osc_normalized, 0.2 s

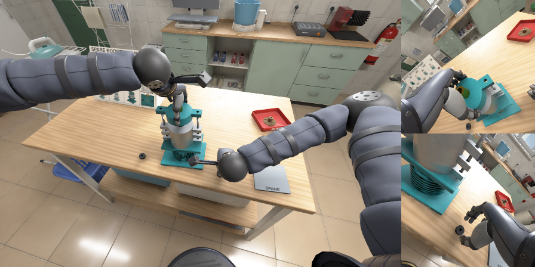R 424 -120 52, 0 0 -100, 97 -24 0, 38, tips 14 20 124, 24 72 125, 6 73 125, -10 40 66, -21 39 60. L 537 13 247, -1 0 -100, -97 24 1, 81, tips 16 -1 124, 21 -96 125, 4 -98 125, -12 -93 122, -28 -93 108. Base. Head -6 48. Camera 129 -9 586, 67 -7 -74, -11 -99 0

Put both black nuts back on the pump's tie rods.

[0.000, 0.000, 0.000, 0.000, 0.000, 0.000, 0.21, 0.000, 0.000, 0.000, 0.000, 0.000, 0.000, 0.000, 0.000, 0.000, 0.000, 0.000, 0.000, 0.000, 0.000, 0.000, -0.001, 0.002, -0.046, 0.000, 0.000, 0.000, -0.39, 0.000, 0.000, 0.000, 0.000, 0.000, 0.000, 0.000, 0.000, 0.000, 0.000, 0.000, 0.000, 0.000, 0.000, 0.000, 0.000, 0.000, 0.000, 0.000, 0.000]
